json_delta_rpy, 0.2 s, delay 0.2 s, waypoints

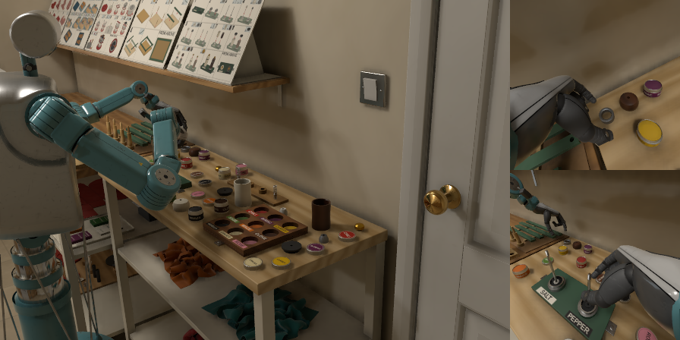R 468 -17 128, -14 58 -80, 97 25 1, 19, tips 16 24 124, 15 70 125, 6 44 70. L 654 326 83, -1 -39 -92, -100 0 1, 42, tips 15 -7 124, 15 -86 125, 6 -43 74. Base. Camera -211 -1596 656, 51 79 -34, 83 -55 -4

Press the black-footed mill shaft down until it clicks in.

{"right": {"position": {"x": 6.7, "y": -4.4, "z": -10.0}, "rotation": {"roll": -14.9, "pitch": -7.2, "yaw": -0.5}, "grip": 0.21, "thumb": {"thumb_x": 0.1, "thumb_y": -0.5, "thumb_z": -0.1}, "index": {"index_x": -0.2, "index_y": 1.2, "index_z": -0.1}, "middle": {"middle_x": 0.0, "middle_y": 0.0, "middle_z": 3.3}}, "left": {"position": {"x": 0.2, "y": -0.2, "z": 0.6}, "rotation": {"roll": 0.5, "pitch": 0.0, "yaw": -0.7}, "thumb": {"thumb_x": 0.0, "thumb_y": -0.1, "thumb_z": 0.0}, "index": {"index_x": -0.4, "index_y": -0.2, "index_z": 0.0}, "middle": {"middle_x": 0.0, "middle_y": 0.0, "middle_z": 0.1}}}
